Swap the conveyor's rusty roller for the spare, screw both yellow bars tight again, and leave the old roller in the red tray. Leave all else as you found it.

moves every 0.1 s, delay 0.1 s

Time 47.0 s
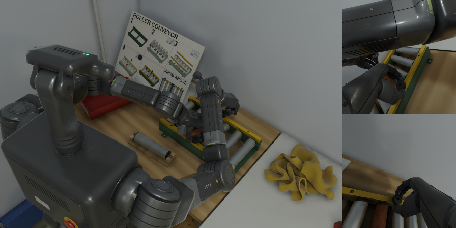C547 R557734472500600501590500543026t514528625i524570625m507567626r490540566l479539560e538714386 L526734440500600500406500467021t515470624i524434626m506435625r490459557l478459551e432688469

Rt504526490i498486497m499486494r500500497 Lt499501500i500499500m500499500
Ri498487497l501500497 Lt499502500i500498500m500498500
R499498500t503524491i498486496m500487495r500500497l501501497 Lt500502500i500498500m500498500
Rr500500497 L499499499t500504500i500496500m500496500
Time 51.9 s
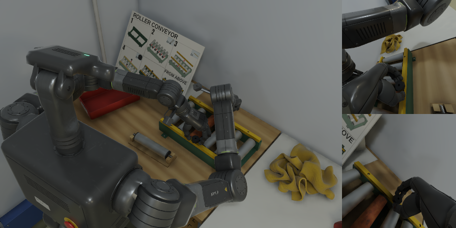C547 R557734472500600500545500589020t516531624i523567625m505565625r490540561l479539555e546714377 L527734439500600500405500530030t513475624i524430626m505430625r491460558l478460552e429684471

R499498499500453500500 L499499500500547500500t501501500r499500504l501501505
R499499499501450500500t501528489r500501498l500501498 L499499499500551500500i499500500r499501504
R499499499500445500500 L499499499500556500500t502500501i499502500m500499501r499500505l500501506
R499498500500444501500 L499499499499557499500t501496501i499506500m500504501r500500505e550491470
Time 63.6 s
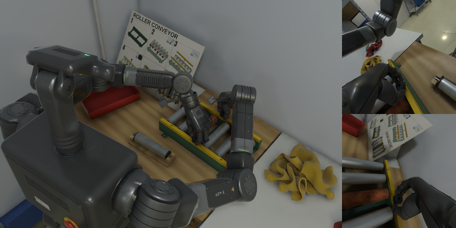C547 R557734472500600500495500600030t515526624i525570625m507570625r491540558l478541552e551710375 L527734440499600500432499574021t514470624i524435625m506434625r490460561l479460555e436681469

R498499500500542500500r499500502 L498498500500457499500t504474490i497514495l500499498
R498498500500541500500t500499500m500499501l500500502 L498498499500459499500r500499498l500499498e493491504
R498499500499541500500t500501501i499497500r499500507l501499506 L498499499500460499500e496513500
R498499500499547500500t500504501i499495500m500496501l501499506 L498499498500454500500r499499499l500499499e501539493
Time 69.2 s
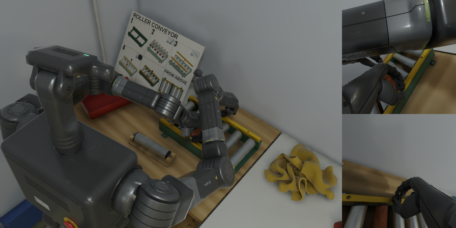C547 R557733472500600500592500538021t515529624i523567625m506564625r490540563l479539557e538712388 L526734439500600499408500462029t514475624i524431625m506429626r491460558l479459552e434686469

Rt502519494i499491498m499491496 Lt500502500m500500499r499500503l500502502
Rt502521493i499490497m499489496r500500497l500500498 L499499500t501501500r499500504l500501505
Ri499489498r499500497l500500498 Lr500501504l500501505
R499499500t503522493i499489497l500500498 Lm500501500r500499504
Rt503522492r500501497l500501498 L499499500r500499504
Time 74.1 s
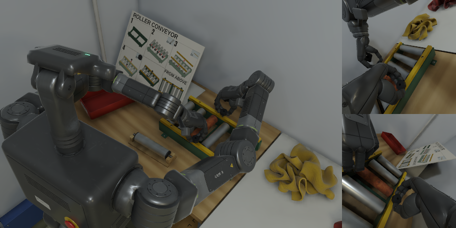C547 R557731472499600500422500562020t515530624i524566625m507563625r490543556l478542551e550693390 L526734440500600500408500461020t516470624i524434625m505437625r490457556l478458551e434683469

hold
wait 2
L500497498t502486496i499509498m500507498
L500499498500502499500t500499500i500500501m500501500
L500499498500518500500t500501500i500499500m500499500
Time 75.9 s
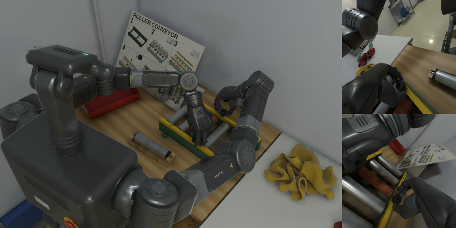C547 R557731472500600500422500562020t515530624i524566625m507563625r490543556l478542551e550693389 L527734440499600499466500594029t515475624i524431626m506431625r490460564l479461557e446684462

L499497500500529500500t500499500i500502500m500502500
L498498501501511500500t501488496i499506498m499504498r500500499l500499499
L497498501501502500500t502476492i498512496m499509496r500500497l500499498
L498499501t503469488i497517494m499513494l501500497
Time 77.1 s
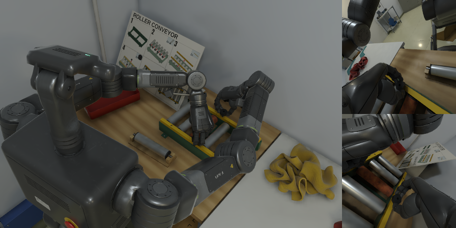C547 R557731472499600500422500562020t515530624i524566625m507563625r490543556l478542551e550693389 L527734440499600500468500595020t513470624i524435625m505437624r490459559l479460553e446682462

L498498500500450499500i497518494m500513494r500499498l500499499
L498497500500455499500l500499499
L498498499500459500500t506472489r500499499
L498498499500460500500e492482505
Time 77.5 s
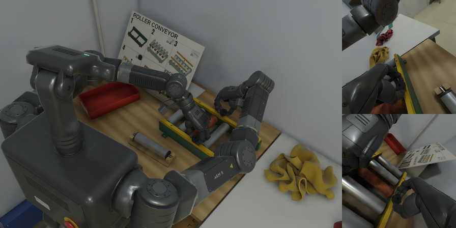C547 R557731472499600500422500562020t515530624i524566625m507563625r490543556l478542551e550693389 L527733440500600500412500548020t513470624i524435625m506437624r490458556l478458551e431673472

L498498498500461500500e495500502
L498498498500458500500e499525498
L499498498500451499500e505547491
L499498499500452499500e511545487
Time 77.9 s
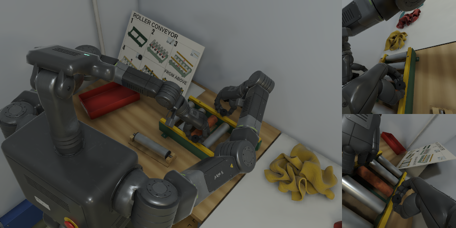C547 R557731472499600500422500562020t515530624i524566625m507563625r490543556l478542551e550693389 L526733440499600500400499505020t514470624i524435626m506437624r490458556l478458551e431674472

L499497499500468499500
hold
Lt506473490i498517494m500511496r499499500
Lt505480494i498514496m500508498r499499499
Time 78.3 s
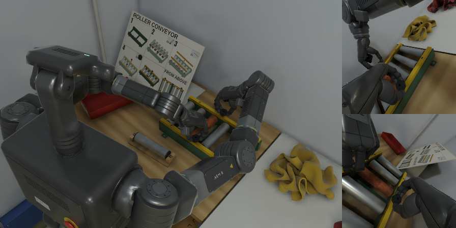C547 R557731472500600500422500562020t515530624i524566625m507563625r490543556l478542551e550693389 L527732439501600500408501462020t514470624i524435626m506437624r490458556l478458551e434685469

L498500500
hold
Lm500507497
hold
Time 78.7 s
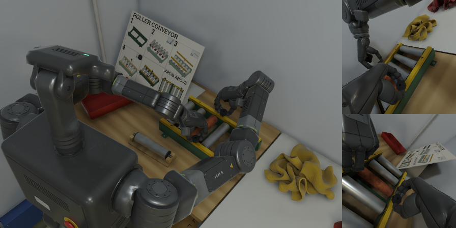C547 R557731472500600500422500562020t515530624i524566625m507563625r490543556l478542551e550693389 L527733439500600500408500462020t515471624i524435626m506437625r490457555l478458551e434685469

hold
R499499500
hold
hold
hold
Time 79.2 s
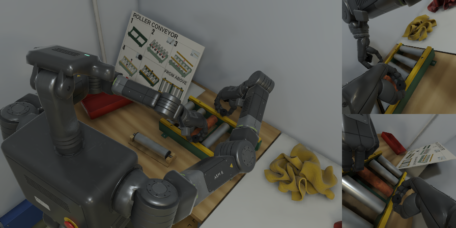C547 R557731472499600500422500562020t515530624i524566625m507563625r490543556l478542551e550693390 L526733439500600500408500462020t516471624i524435626m506437625r490457555l478458551e434685469

R499496499 L499496499
R498492499 L499492500
R497486496500501500500 L499486500t502479493
R495482491500503500500 L497482502
R491483479500506500500 L491482508
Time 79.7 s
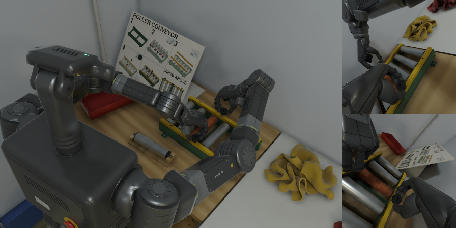C547 R557729472499600500422500562020t515530624i524566625m507563625r490543556l478542551e550693389 L526731440500600500408500462020t516471624i524435626m506438624r490457555l478458551e434684469

R487486467500509500500 L483485515
R483491454500513500500 L473494525500501500500
R480494446500516500500 L465501532500502500500
R478497442500517500500 L460507537500503500500
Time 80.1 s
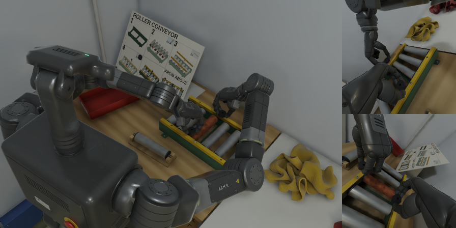C547 R553724461500600500429500571020t515530624i524566625m507563625r490543556l478542551e556701376 L521725445501600500407501462020t515471624i524435626m506438624r490457555l478458551e428682472

R478498441500517500500 L458508539e446500512
R479500441499515500500 L457508539500502500500e446498509
R480503441499512501500 L457508539500502500500e446497505
R482507441499508501500 L457509539500503501500e448498502
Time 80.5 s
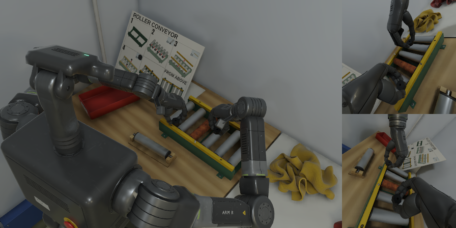C547 R546723439501600501446500584020t515530624i524566625m507563625r490543556l478542551e560711352 L506728459501600500406501465020t515471624i524435626m506438624r490457555l478458551e408682477

R484510441500505501500 L458509539e450497499
R485514441 L461512536500502500500e455499497
R485515442 L466514532500502500500e462500495
R486518444499500500500 L474521524e473504495
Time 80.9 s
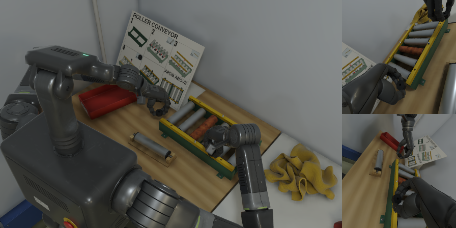C547 R540727417500600501454499589020t515530624i524566625m507563625r490543556l478542551e560713327 L490732473500600500405500468020t515471624i524435626m506438624r490457555l478458551e389681476

R488519449 L482525516
R491524459 L491529507
R493528471 L497527503
R496532484 L500525500
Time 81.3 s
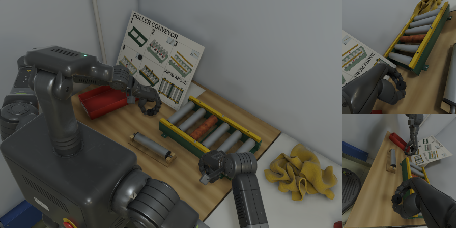C547 R536734397500600501454499589020t515530624i524566625m507563625r490543556l478542551e556707303 L482741480500600500405500469020t515471624i524435626m506438624r490457555l478458551e381684475

R498531494 L500519500
R500526499 L500512500t501480493i498514495m500505498
R500520500 L500507500
R499514500
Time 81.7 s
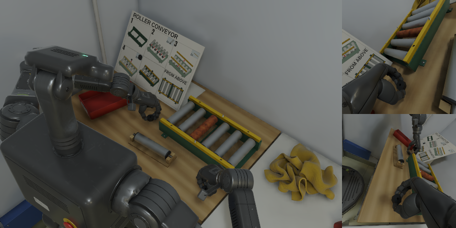C547 R535747393500600500454500589020t515530624i524566625m507563625r490543556l478542551e551709296 L482750480500600500405500469020t514471624i524435626m506437625r490457555l478458551e382688474

R499508500 L500500500
hold
R500500500t505528489i498485495m499487495
hold
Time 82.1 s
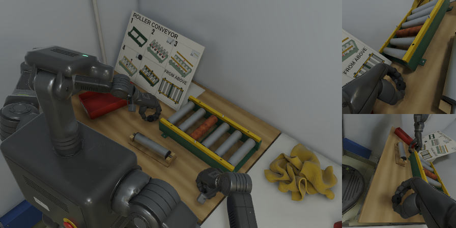C547 R535750393500600500454500589020t515530624i524566625m507563625r490543556l478542551e550710296 L483750480500600500405500469020t513471624i524435625m506437625r490457555l478458551e382688474

Lt504480494m500506498
hold
hold
hold
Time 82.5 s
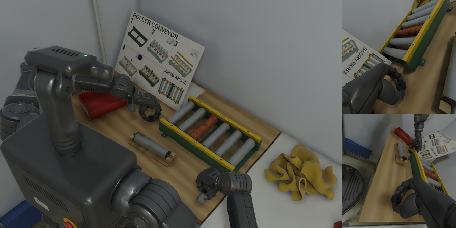C547 R535750393500600500454500589020t517530624i524566625m506563625r490543556l478542551e550710296 L483750480500600500405500469020t513471624i524435625m506437625r490457555l478458551e382688474

R500500501t502528489m499488495
hold
hold
hold
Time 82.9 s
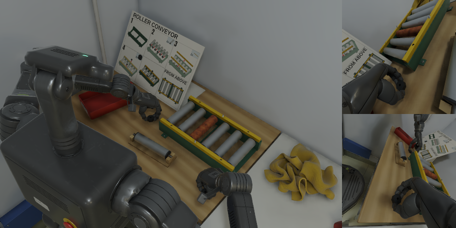C547 R535750393500600500454500589019t516530624i524566625m506563625r490543556l478542551e550710297 L483750480500600500405500469020t513471624i524435625m506437625r490457555l478458551e382688474

Rt501521493i499488497m500491497 Lt504484496i499510497m500505498
R499499500500499500500t500507498i500496499m500497499 Lt501495499i500503499m500502499
Rt500499500i500501500m500501500 Lt500501500i500499500m500499500
R500499500i499501500 Lt499501500i499499500m500498500
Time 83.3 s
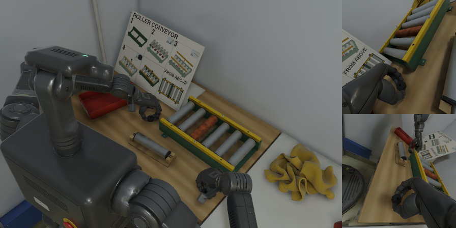C547 R535750393500600500453500588021t516529624i525567625m506563626r490543556l478542551e550710297 L483750480500600500405500469021t514472624i524435625m506437625r490457555l478458551e382688474

Rt501499500i499502500m500502500 Lt499501500i499498500m500498500
R500498500t500501500i499500500m500500499 L499499500t500499500i499500500m500499500
R500495500t500497500i500503500m500503500 L499496500t500503500i500497500m500497500
R499490500500501500500t499494500i500505500m500506500r500499502l500499501 L499490500t501505500i500496500m500495500r500501502l500501501
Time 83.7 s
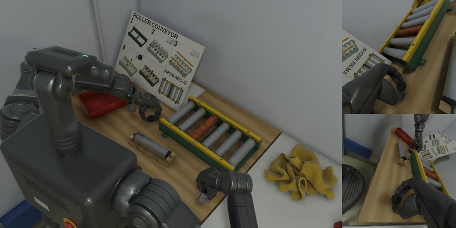C547 R535750393500600500453500588024t516528624i523569625m506565625r490543556l478542551e551710297 L482750480500600500405500469025t513473624i523433626m506435625r490457555l478458551e382688474

R499482500t499494500r500498506l501498505 L500481500t501504500r500502506l501502505
R500474500500501500500t499501500i500496500m501500500r500497510l501497509 L500473500t501498500i500502500m500500501r500501504l500502504
R501470502500503500500t500507499i500495499m500495499l501498507 L501470498500499500500r500501507l501502506
R502471505500506500500t500502500i500498500m500498500 L503471496500498500500t501497500
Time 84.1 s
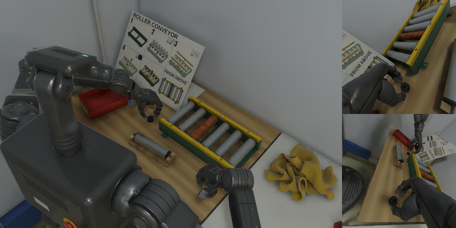C547 R535743393500600500454500589031t515524624i524570626m506569625r490540563l479539557e552708297 L483743480500600500405500469030t514476624i523431626m506431625r490459560l478460555e381686474

R504477509500511500500t500502500i500499500m500499500 L507477493500495500500m500501500r500501505l501500504e507489504
R506484512500516500500t500509498i499495499m500496499r500501498l500501499 L510484491500493500500r500500502e511495503
R508490514500519500500t500500501i500498500m501500500r501500500l500501500 L511490489500492500500e514498503
R508492515500520500500t500504499i500497499m500497499 L512493488499492500500
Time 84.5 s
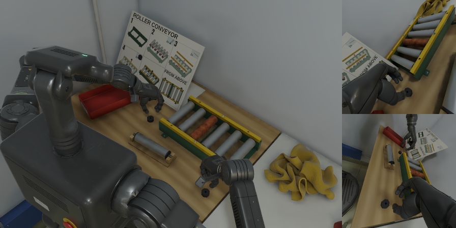C547 R537735397500600500472500596019t515532623i523566625m506565625r490540565l479539559e555707301 L486735477500600500408500461026t515474624i523433626m506432626r490460566l479461559e385682476

R508493515500521500500t500495501i501502501m500502501r500500501l500500501 L512494487500491500500
R508493516500521500500 L513494487500491500500
R508494515500521500500 L513494487500491500500
R508494515500521500500m500501500 L512494488500491500500
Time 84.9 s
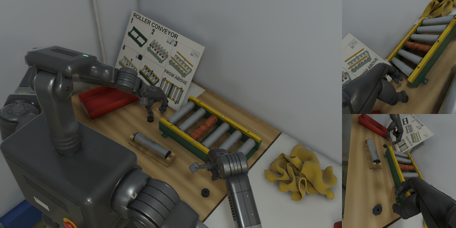C547 R540733403500600500495500600024t515528624i524567625m506566625r490540566l478539559e556710306 L490733473500600500412500452026t515474624i523433626m506432626r490459566l479461559e390683476

R508494515500521499500 L512493487500491500500
R508493516500521499500 L512493487500491500500
R508493516500521500500 L513493488500491500500
R508493515500521500500 L513494488500491500500
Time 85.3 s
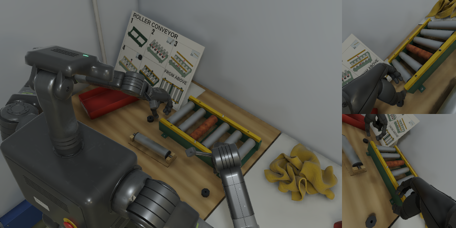C547 R543731408500600500523500597026t515527624i524567626m506567625r490540566l478539559e555715315 L495731468500600500418500442026t515474624i523433626m506432626r490459566l479461559e398684477

R507494515500521500500 L512494488500491500500
R507494515500521499500 L512494487500492500500
R507494515500520499500 L512494487500492500500
R507495514500519499500 L511495487500492500500
